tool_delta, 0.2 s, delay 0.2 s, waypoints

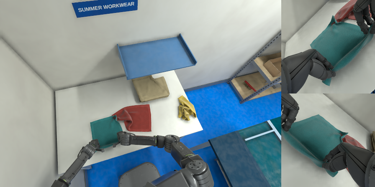R -95 1167 205, -4 95 -30, -38 26 89, 2, tips 13 30 105, 18 43 106, 4 45 106, -10 39 102, -24 40 92. L -251 1166 153, 12 96 -24, 19 -26 -95, 6, tips 15 -24 106, 18 -41 105, 3 -43 106, -11 -38 103, -24 -40 92. Base. Camera 1214, 5 88 47, 100 -6 0

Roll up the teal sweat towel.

R500501500502500500498t500517494i498492497m499496498r500500500l500501500 L499499498498500500494t499480494i499508497m500504498r500500500l500500500 B500500500
